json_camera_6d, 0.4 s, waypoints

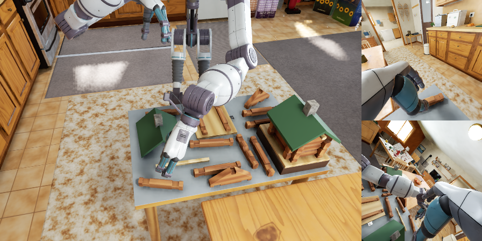R -95 -307 894, 3 91 41, 66 29 -70, 119, tips 21 -14 152, 30 130 154, 6 130 155. L -63 145 846, -40 63 67, 11 -69 72, 36, tips 21 -29 153, 30 -86 154, 6 -86 154. Base. Camera 823, 0 -72 -69
{"right": {"position": [-0.095, -0.307, 0.894], "rotation": [0.754, -0.289, 0.590, 0.657, 0.288, -0.697], "gripper": 0.119, "thumb": [0.021, -0.014, 0.152], "index": [0.030, 0.130, 0.154], "middle": [0.006, 0.130, 0.155]}, "left": {"position": [-0.063, 0.145, 0.846], "rotation": [-0.911, -0.355, -0.208, 0.106, -0.691, 0.715], "gripper": 0.036, "thumb": [0.021, -0.029, 0.153], "index": [0.030, -0.086, 0.154], "middle": [0.006, -0.086, 0.154]}, "base": [0.000, 0.000, 0.000]}

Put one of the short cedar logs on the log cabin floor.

{"right": {"position": [-0.094, -0.307, 0.894], "rotation": [0.753, -0.290, 0.590, 0.657, 0.286, -0.698], "gripper": 0.119, "thumb": [0.021, -0.014, 0.152], "index": [0.030, 0.130, 0.154], "middle": [0.006, 0.130, 0.155]}, "left": {"position": [-0.075, 0.181, 0.869], "rotation": [-0.918, -0.350, -0.188, 0.114, -0.686, 0.718], "gripper": 0.035, "thumb": [0.022, -0.030, 0.153], "index": [0.030, -0.086, 0.154], "middle": [0.006, -0.087, 0.154]}, "base": [0.000, 0.000, 0.000]}
